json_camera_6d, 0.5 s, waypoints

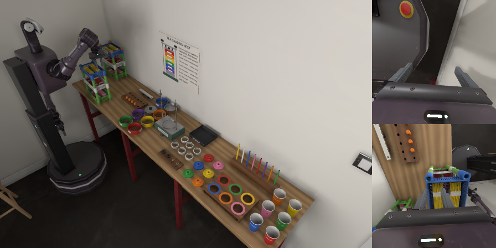R -697 -469 2053, 0 75 66, -76 44 -49, 34. L -1224 80 2504, 0 75 66, -78 -42 48, 110. Base. Camera 2101, 0 -75 -66
{"right": {"position": [-0.697, -0.469, 2.053], "rotation": [0.655, 0.500, -0.567, -0.756, 0.435, -0.489], "gripper": 0.034}, "left": {"position": [-1.224, 0.080, 2.504], "rotation": [-0.631, 0.513, -0.582, -0.776, -0.415, 0.475], "gripper": 0.110}, "base": [0.000, 0.000, 0.000]}

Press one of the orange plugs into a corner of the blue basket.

{"right": {"position": [-0.580, -0.435, 2.057], "rotation": [0.649, 0.498, -0.575, -0.761, 0.436, -0.481], "gripper": 0.034}, "left": {"position": [-1.223, 0.080, 2.504], "rotation": [-0.631, 0.513, -0.583, -0.776, -0.414, 0.475], "gripper": 0.110}, "base": [0.000, 0.000, 0.000]}
